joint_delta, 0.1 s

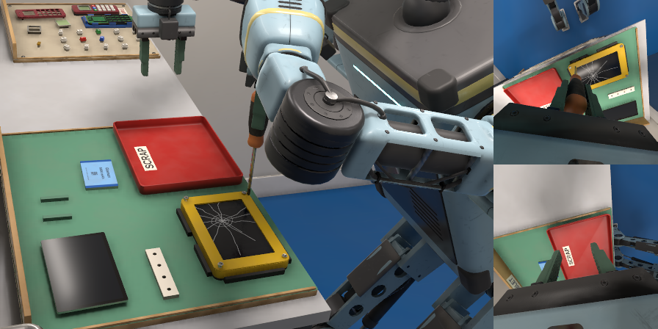R joints 105 72 -61 118 -85 108 -44, 417 -374 165, -2 -1 -100, -100 0 2, 56. L joints 125 -3 -76 105 100 -102 -106, 324 -86 202, 0 0 -100, 58 81 0, 29. Torso joints 387. Base. Camera 758 813 708, -36 -78 -52, -93 35 13

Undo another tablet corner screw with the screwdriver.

R501501501501501500500500 L518487485483509518497471 T499 B500500500
